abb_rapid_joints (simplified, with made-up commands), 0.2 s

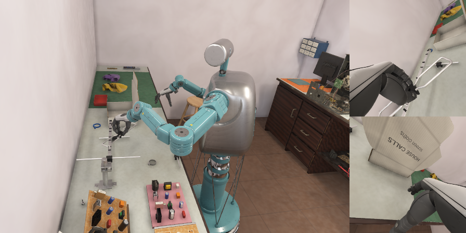R joints 25 39 -14 123 28 -88 30, 492 -282 102, 0 0 -100, 100 0 0, 96, tips 15 -12 123, 21 106 124, 4 106 125. L joints 64 76 -56 119 55 -55 39, 528 333 194, 16 -3 -99, -98 15 -16, 19, tips 15 -30 124, 21 -63 126, 4 -64 125. Torso joints 262. Base. Camera 22 1313 886, 20 -86 -47, -96 -27 9
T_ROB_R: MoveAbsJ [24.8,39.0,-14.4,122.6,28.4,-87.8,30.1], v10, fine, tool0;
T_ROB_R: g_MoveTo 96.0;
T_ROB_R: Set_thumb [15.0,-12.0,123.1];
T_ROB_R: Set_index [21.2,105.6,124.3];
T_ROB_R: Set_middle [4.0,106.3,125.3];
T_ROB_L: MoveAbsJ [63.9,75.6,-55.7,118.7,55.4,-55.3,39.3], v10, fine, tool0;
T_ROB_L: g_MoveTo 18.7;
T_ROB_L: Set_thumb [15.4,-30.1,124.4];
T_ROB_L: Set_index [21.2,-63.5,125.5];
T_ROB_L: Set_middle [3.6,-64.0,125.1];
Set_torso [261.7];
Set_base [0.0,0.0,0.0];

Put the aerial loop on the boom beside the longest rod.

T_ROB_L: MoveAbsJ [65.8,77.2,-54.9,111.4,71.3,-50.0,18.1], v150, fine, tool0;
T_ROB_L: g_MoveTo 3.8;
T_ROB_L: Set_thumb [17.4,-51.0,117.4];
T_ROB_L: Set_index [20.0,-50.7,120.8];
T_ROB_L: Set_middle [4.0,-56.5,122.3];
Set_base [0.1,0.0,0.0];
